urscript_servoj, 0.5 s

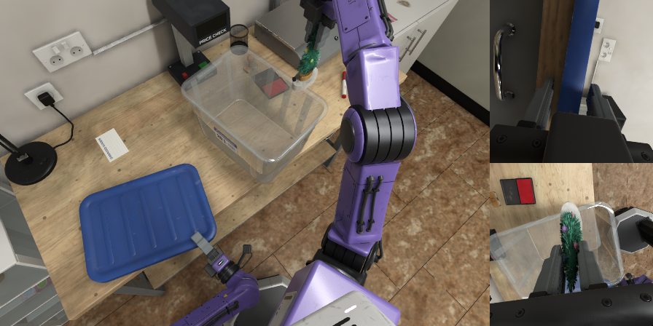R joints 165 14 -51 57 139 124 13, 366 -598 433, 2 -6 -100, -95 31 -4, 21. L joints 63 4 63 106 -77 126 -27, 421 -100 13, 98 -21 0, 0 0 100, 46. Torso joints 759. Camera 206 -30 905, 23 -37 -90, -84 -54 0
servoj([2.8789, 0.2417, -0.8860, 0.9868, 2.4223, 2.1704, 0.2291]) # right
rq_move(197) # right
servoj([1.1006, 0.0734, 1.0930, 1.8484, -1.3396, 2.2040, -0.4709]) # left
rq_move(130) # left
set_torso([0.759])

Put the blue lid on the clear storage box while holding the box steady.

servoj([2.8295, 0.0532, -0.7708, 1.1504, 2.5808, 2.1324, 0.4228]) # right
rq_move(211) # right
servoj([1.1157, 0.0704, 1.1089, 1.8137, -1.2806, 2.1427, -0.4242]) # left
rq_move(208) # left
set_torso([0.758])
